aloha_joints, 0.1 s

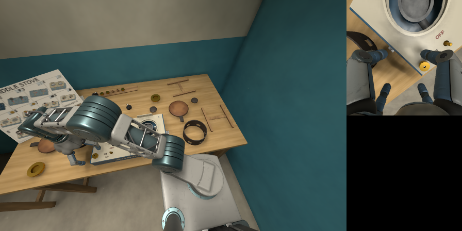R joints -57 -13 36 81 0 63 -110, 302 567 88, 0 -1 -100, -100 -1 0, 110, tips 0 -65 157, 64 0 158, 0 64 157, -65 0 157. Torso joints 595. Base. Head -11 55. Camera 11 150 706, 56 -11 -82, -18 -98 0
[-0.995, -0.234, 0.627, 1.414, 0.001, 1.105, -1.925, 0.69, 0.000, -0.065, 0.157, 0.064, 0.000, 0.158, 0.000, 0.064, 0.157, -0.065, 0.000, 0.157, 0.595, 0.000, 0.000, 0.000, -0.186, 0.961]

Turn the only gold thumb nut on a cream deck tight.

[-0.993, -0.242, 0.604, 1.459, 0.002, 1.084, -1.910, 0.66, 0.000, -0.059, 0.157, 0.058, 0.000, 0.158, 0.000, 0.058, 0.157, -0.059, 0.000, 0.157, 0.595, 0.000, 0.000, 0.000, -0.187, 0.961]
